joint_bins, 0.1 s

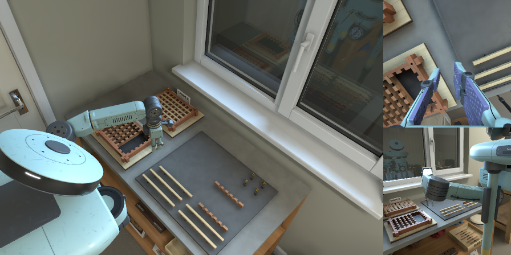R joints -97 106 81 113 72 92 -1, 573 272 97, 0 0 -100, -29 -96 0, 27. Torso joints 618. Base. Camera 141 -542 1250, 41 52 -75, 81 -58 4

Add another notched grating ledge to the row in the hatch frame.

137 128 127 131 127 128 131 56 128 128 128 128
